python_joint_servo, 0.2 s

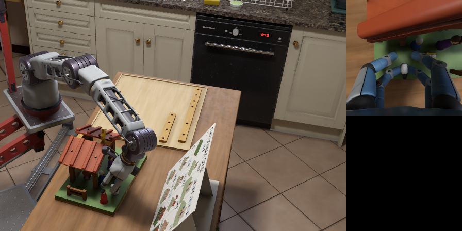R joints 85 60 46 -13 97 -123, 290 -665 65, -25 37 -89, 78 62 4, 29, tips 18 -22 147, 18 22 147, -18 14 145, -18 -15 145. Torso joints 383. Base. Camera -267 -1791 1253, 47 66 -58, 83 -55 5
arm.servo_j([1.490, 1.054, 0.803, -0.227, 1.693, -2.154])
arm.gripper.move(0.029)
arm.move_thumb(0.018, -0.022, 0.147)
arm.move_index(0.018, 0.022, 0.147)
arm.move_middle(-0.018, 0.014, 0.145)
arm.move_ring(-0.018, -0.015, 0.145)
torso.move(0.383)
base.move(0.000, 0.000, 0.000)

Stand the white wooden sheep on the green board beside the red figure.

arm.servo_j([1.490, 1.057, 0.808, -0.227, 1.686, -2.152])
arm.move_thumb(0.018, -0.023, 0.147)
arm.move_middle(-0.018, 0.009, 0.142)
arm.move_ring(-0.018, -0.009, 0.142)
